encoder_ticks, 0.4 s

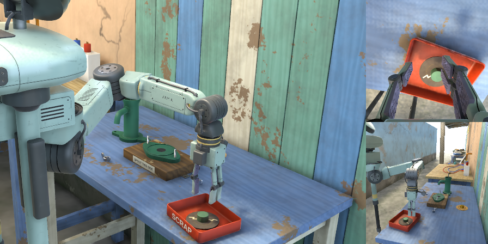R joints -41 102 84 123 -103 -89 87, 596 -150 69, 0 0 -100, 19 -98 0, 54. Torso joints 600. Base. Camera -288 -1020 727, 63 70 -34, 75 -66 4
1587,3208,3005,3443,872,1041,3035,54,600,0,0,2048

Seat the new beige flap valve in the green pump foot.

1521,3193,3012,3328,891,1016,3203,54,602,0,0,2048
